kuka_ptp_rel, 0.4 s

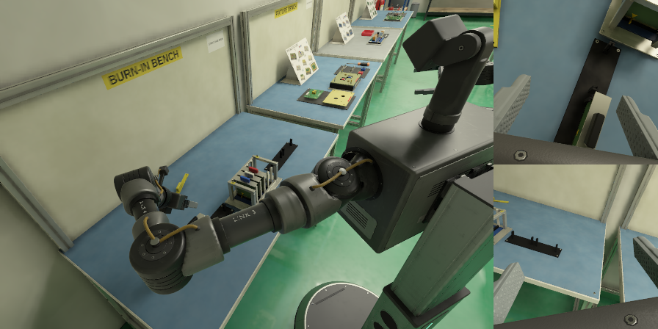R joints -16 65 61 120 -64 28 -125, 426 -454 409, 71 67 -21, 69 -59 42, 110. L joints 113 96 -111 96 -63 23 -128, 424 576 192, 44 -43 -79, -70 -71 0, 87. Torso joints 798. Base. Camera -250 579 842, 73 -28 -63, -40 -91 -6

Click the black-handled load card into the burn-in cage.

R: PTP_REL {A1 -0.03, A2 -0.08, A3 0.19, A4 0.04, A5 -0.12, A6 0.07, A7 -0.01}
L: PTP_REL {A1 -2.76, A2 -4.16, A3 1.44, A4 -14.27, A5 -8.63, A6 8.87, A7 -20.09}
L: GRIP(90.2)
